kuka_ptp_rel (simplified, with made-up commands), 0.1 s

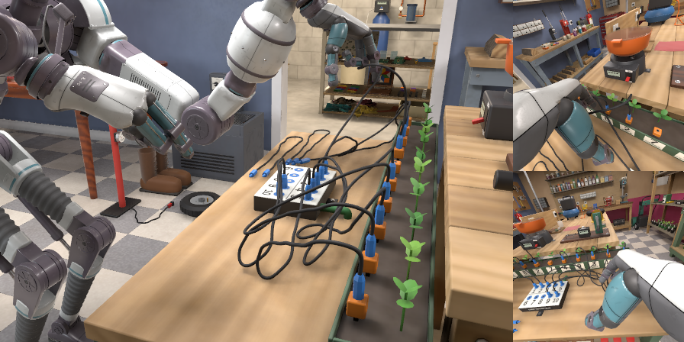R joints 61 65 -9 124 68 -65 67, 702 -296 196, 17 62 -76, 97 -25 1, 50, tips 21 9 154, 21 106 155, 9 55 93. L joints 92 1 -9 93 -14 -113 52, 912 173 237, 23 -22 -95, -65 -76 2, 68, tips 21 1 153, 21 -121 154, 8 -54 93. Torso joints 283. Base. Camera 1084 -856 409, -35 86 -37, 93 37 0

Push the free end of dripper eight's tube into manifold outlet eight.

R: PTP_REL {A1 -0.09, A2 0.00, A3 0.01, A4 -0.01, A5 -0.02, A6 0.05, A7 -0.02}
R: GRIP(50.0)
L: PTP_REL {A1 -0.58, A2 0.66, A3 0.97, A4 0.90, A5 3.43, A6 0.83, A7 -1.61}
L: GRIP(72.3)
